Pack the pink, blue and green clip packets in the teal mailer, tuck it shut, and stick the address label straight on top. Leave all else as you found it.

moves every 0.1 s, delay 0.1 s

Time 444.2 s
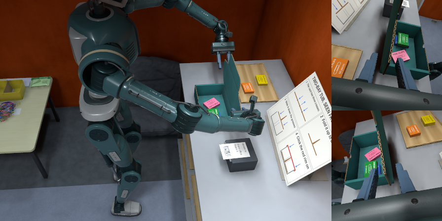C548 R577755482493553585600500509036e516693417 L572756552507553416400500492036e504690609

R500500500
L500500500500500500494
R500500500500500500494
L500500500500500500494
R500500500500500500494
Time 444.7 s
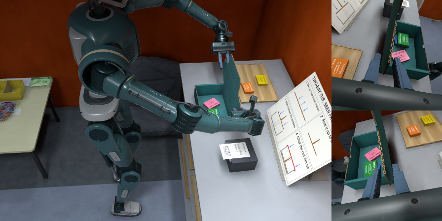C548 R577755482493553585600500509024e516693417 L572756552507553416400500492018e504690609

L500500500500500500494
R500500500500500500494
L500500500500500500496
R500500500500500500496
L500500500500500500497
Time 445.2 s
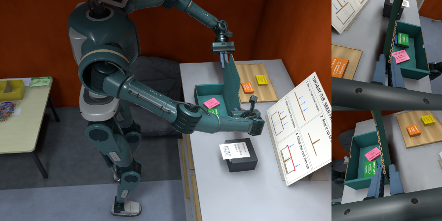C548 R577755482493553585600500509007e516693417 L572756552507553416400500492007e504690609

R500500500500500500497
hold
hold
L500500500500500500497
hold
R500500500500500500504
L500500500500500500504
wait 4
R499500500500504500500 L499500500500496500500
R497500500500508500500 L497500500500492500500
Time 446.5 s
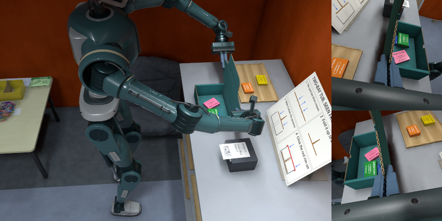C548 R577755482493553585600500508002e516693417 L572756552507553416400500491002e504690609

R495500500500512500500 L496500499500488500500
R494500500500515500500e484490473 L495500499500484500500
R494500500500517500500e485490475 L494500498500483500500
R494500501500518500500e485492478 L494500498500483500500
R494500502501517500500e485494481 L495500498499483500500
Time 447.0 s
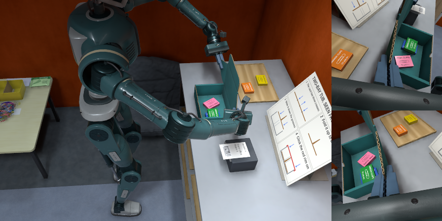C548 R574755482519553583597499478002e507689402 L569756552532553422408500462002e494686621

R494500502501517500500 L496500497499482501500
R494500503501517500500 L496500497500482501500
R495500503501517500500 L496500496500483500500
R495500503500516500500 L496501496500484500500
R496500504500515501500 L496501496499485501500
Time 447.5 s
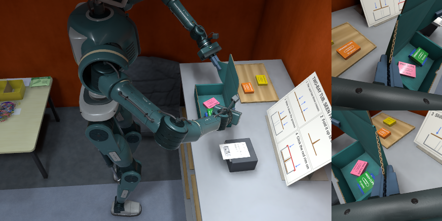C548 R571755483543553573587499450002e503686397 L566756550554553435423501436002e489686626

R496500504501516500500 L497501495499484501500
R496500504501517500500 L497501495500484500500
R496500505501516500500 L497501494500484500500
R497500506501516500500 L497501494499483501500
R497500506501517500500 L498502494499483501500e504515493
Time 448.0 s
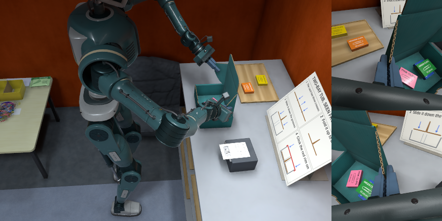C548 R569755485565553554564500423002e505684399 L564756548574553458450500413002e488690625

R497500506501517499500 L498502493500484500500
R496500506501516498500 L497503493500484499500
R496501506501516497500 L496503493499483498500
R495502506502515494500 L495505494499484495500
R494503506502514492500 L495506494499485493500
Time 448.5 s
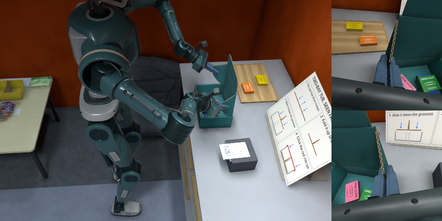C548 R566755487582548531536498407002e509692406 L562756544586548484480502402002e492700618

R493503506502513491500 L494507494499487492500
R494504505503513491500 L494508494499488492500
R494505505504511489500 L494509495499489490500
R493506504504509488500 L493510495499489489500
R492507504504508487500 L493511496499491488500
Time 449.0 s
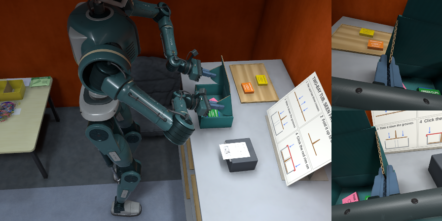C548 R562757489594532513514498401002e510704414 L558758542595531503502501400002e493712610

R492508503504508486500 L493512496499492487500e499522478
R492509503504506485500 L492513497499494486500e498521479
R493509502504503485500 L493514498500496486500e496520481
R493510501503501485500 L493515499501497486500e494519482
R493511501502501485500 L493516499501498486500e494517482
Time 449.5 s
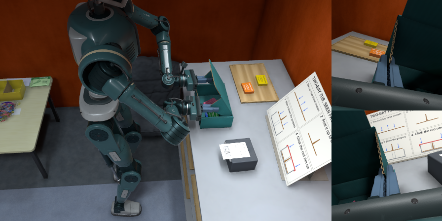C548 R558763490600500503503503400002e506720426 L554763540599500514514496401002e491726597

R494509501502500487500 L495514499502499489500
R496507500502499492500 L497512499502500493500
R498503501501499496500 L498508500
L499506500501500500500
hold
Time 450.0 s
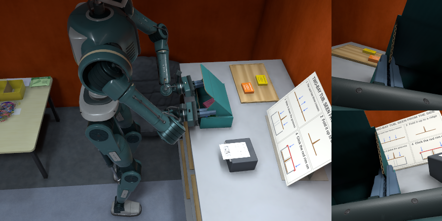C548 R556766490599485502503504400002e504726431 L552766540598485514514494401003e490730592

hold
R500500500501499501516
hold
hold
R501501500500500501500
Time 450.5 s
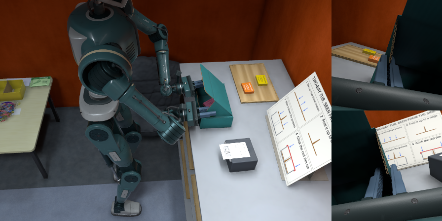C548 R556766490599485503503505400018e504726431 L552766540598484514513494401002e489730592

R499501500
R487502499e492506496
R474504499499499501500e484512490
R470503499497496504500e487507484
R472500500495493507500e490499478
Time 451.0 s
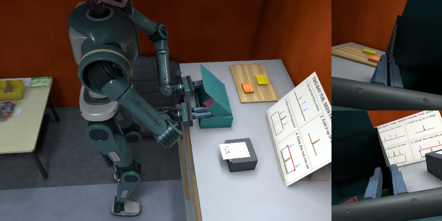C548 R548767490599487504505504400018e500728429 L552766540598484514513494401002e489730592

R477491501494489509500e493491470
R482482501493488510540
R488474502492487510540
R492469503492486509540
R497466504493485508540
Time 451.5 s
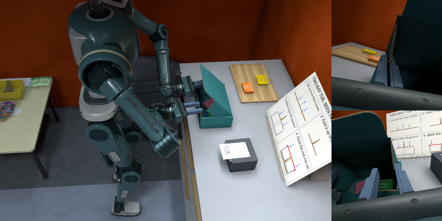C548 R537756491596509528529492405040e499717410 L552766540598484514513494401002e489730592

R501465505494485508536
R504466507494485507500e504457476
R506468508494484506500e502456479
R509472508494483506500e499455480
R511476508495483505500
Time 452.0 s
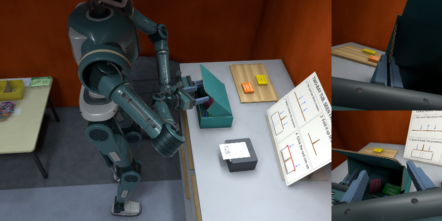C548 R539740494583524551554488417076e501698399 L552766540598484514513494401002e489730592

R512479508495483504500
R512482508495483504500
R513486508495483503500
R513489508496482503500
R513492507496482503500
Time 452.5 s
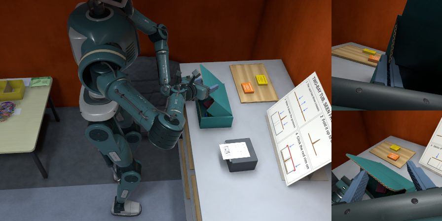C548 R547729499558536573581486443076e499677392 L552766540598484514513494401002e489730592

R513494506496482502500
R513497505497482501500
R512500503497482501500
R511502502497482500500
R510503501498481500500
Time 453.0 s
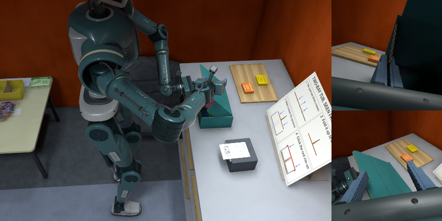C548 R553727501533541585594485471076e500673394 L552766540598484514513494401002e489730592

R509505499499481499500
R509507498500482499500
R508508499501484499500
R507507499502486499500
R503505499501492499500
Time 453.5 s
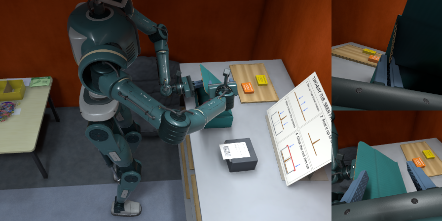C548 R558730500504541591599483503076e505682399 L552766540598484514513494401002e489730592

hold
R500500500500500500500
hold
R499501500
R491504497500500499500
R482509494500500497500
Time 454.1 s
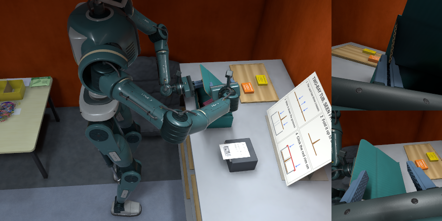C548 R558731500500540592598483507076e507684401 L552766540598484514513494401002e489730592

R480516495
R482521498
R487526499
R493529500500500500500
R502531500 L502500500501499502500
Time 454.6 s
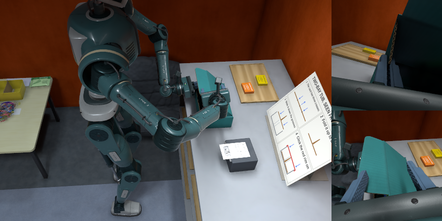C548 R549741498501540592598480507076e501690397 L552767540598485514513495401003e489731592

R509530500
R510528500e507513512
R509523500
R506514501
hold
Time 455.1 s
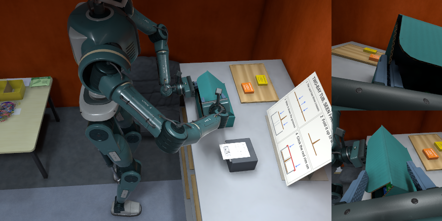C548 R552754498501539592598481507076e504697401 L552767540598486514514496401002e489730591

hold
R501502500499500500494
hold
hold
R502501500500501499494
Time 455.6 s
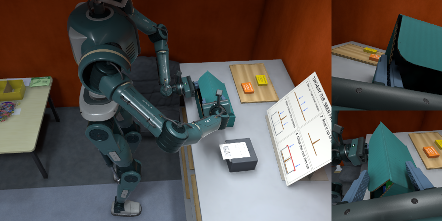C548 R552754498501540592598481507070e504697402 L552767540598486515514496401002e489730591

hold
R501500500500500499494
hold
R500501501500500500494
hold
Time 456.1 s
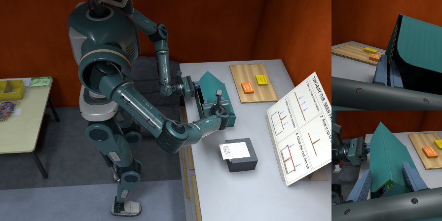C548 R553754498502540592598480507057e504697401 L552767540598486515514496401002e489730592

R499501501500500500494
hold
R499502500499500501497
hold
hold
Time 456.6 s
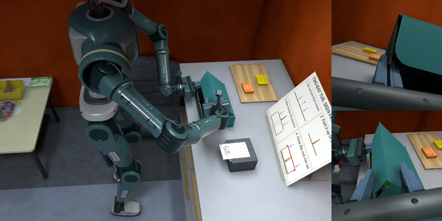C548 R553754498502540592598480507050e504697401 L552767540598486514514496401002e489730592

hold
hold
R499502500500500500494 L500500500500500500511
hold
R499502500500499501497
R499501500
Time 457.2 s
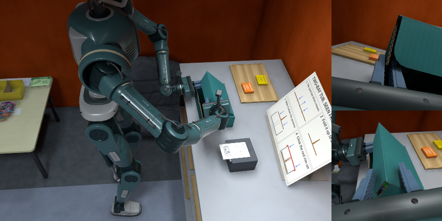C548 R553754498502539592598479506045e504697401 L552767540598486514514496401014e489730592

L493501499
L481503497
L471503499
L468500505e484507512
R499502501500500498500 L474498512e482505518
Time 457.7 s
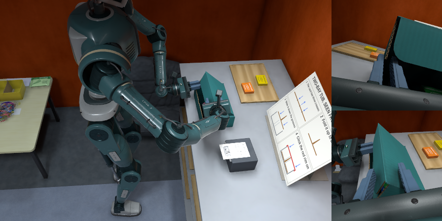C548 R552754498501539592598480507044e504697401 L545768539598486514514496401013e487732592

R497505500500500495500 L485496518
R495508500500500492500 L494496515
R494511499500501488500 L498498507
R493513499500501486500
R493515499501500485500
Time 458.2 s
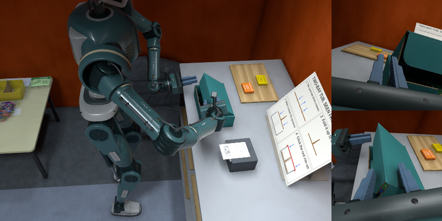C548 R550757498506538592595468507044e501701400 L537766546598487514514496401013e481732600

R494515499501500485500
R494516499501500485500
R496514499500500486500
R497512499500500489500
R499507499500500496503
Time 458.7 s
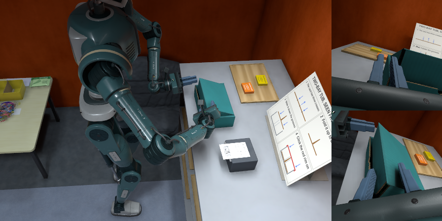C548 R547765498517533593581442506044e492712398 L537766546598486514514496401013e481732600

R500502499499500508500
R499498500499500516512
R496498500499501518500
R493499500499500519514e513484502
R492500499499500519500
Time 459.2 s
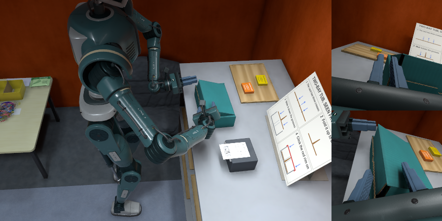C548 R545766498510537592591460506061e497706399 L537766546598486514514496401013e481732600

R492501500499500516514
R491504500499500514500
R493505500499500510500
hold
hold
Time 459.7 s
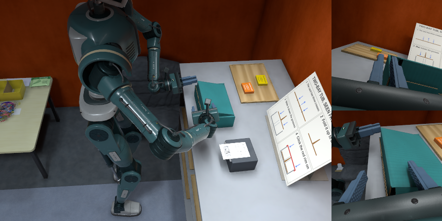C548 R541766498501540592598483506080e499704400 L537766546598486514514496401013e481732600

R499502500
R499504500
R498506500
R499506500
R499507500
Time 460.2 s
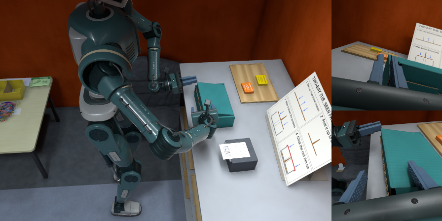C548 R541768497501540592598483507080e499704400 L537766546598486514514496401013e481732600

R499507500
R499507500
R499506500
R499506500
R499506500
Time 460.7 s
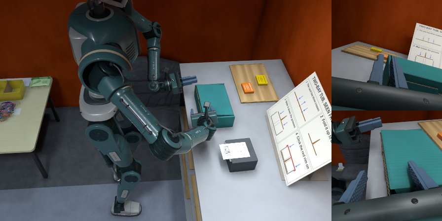C548 R541771497501540592598483507080e498706401 L537766546598486514514496401013e481732600

R499507500
R500507500
R500506501
R500506500499500501500
R500507500
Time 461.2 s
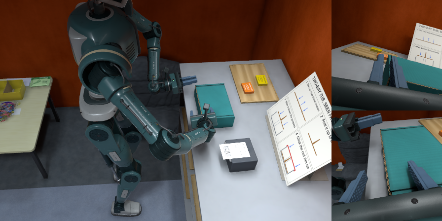C548 R540774498500540592598484507080e498708402 L537766546598486514514496401013e481732600

R500507500
R500500500500500500500
R500500499
hold
R500500500499500501500
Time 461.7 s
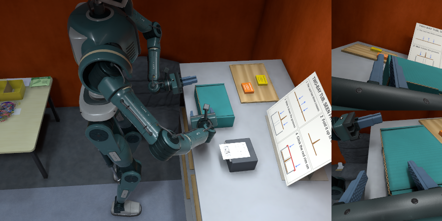C548 R540774498500539592598483507080e498709402 L537766546598486514514496401013e481732600

hold
hold
R500488500
R500476499499501499500
R502478495497504494500
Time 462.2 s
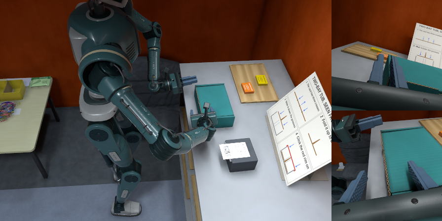C548 R540769497501541591598483506080e498705400 L537766546598486514514496401013e481732600

R503488491494507489500
R504494485493509487500
R505497480493510487494
R504500476492510487500
R504502474492509487494
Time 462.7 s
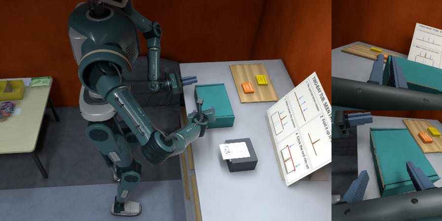C548 R542765490523548584593463495074e493700392 L537766546598486514514496401013e481732600

R504502473491509487500
R504502473491510488494
R505502473491510488500
R505503473491509488494
R505502473490509488500
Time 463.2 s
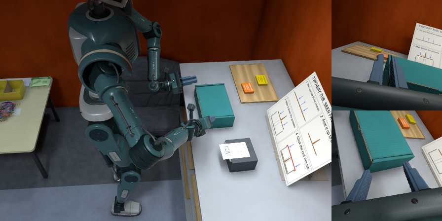C548 R545767475550553569580441488058e485695385 L537766546598486514514496401013e481732600

R505501473490509488494
R505500474490509488500
R504500473490510489494
R503499474489510489500
R504499474489509489494
